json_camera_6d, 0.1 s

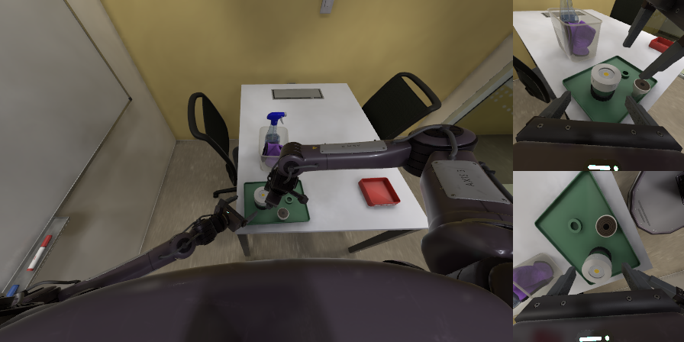R 67 104 695, -7 38 92, -43 82 -37, 86. L -49 146 718, 58 -24 78, 76 52 -40, 102. Base. Head -5 56. Camera 784, 0 -56 -83
{"right": {"position": [0.067, 0.104, 0.695], "rotation": [0.898, 0.425, -0.112, -0.434, 0.820, -0.373], "gripper": 0.086}, "left": {"position": [-0.049, 0.146, 0.718], "rotation": [0.310, -0.819, -0.483, 0.756, 0.521, -0.397], "gripper": 0.102}, "base": [0.000, 0.000, 0.000], "head": [-0.081, 0.971]}

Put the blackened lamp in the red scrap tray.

{"right": {"position": [0.077, 0.112, 0.690], "rotation": [0.996, 0.059, 0.072, -0.031, 0.941, -0.336], "gripper": 0.086}, "left": {"position": [-0.074, 0.143, 0.701], "rotation": [0.301, -0.872, -0.385, 0.810, 0.447, -0.380], "gripper": 0.099}, "base": [0.000, 0.000, 0.000], "head": [-0.083, 0.971]}
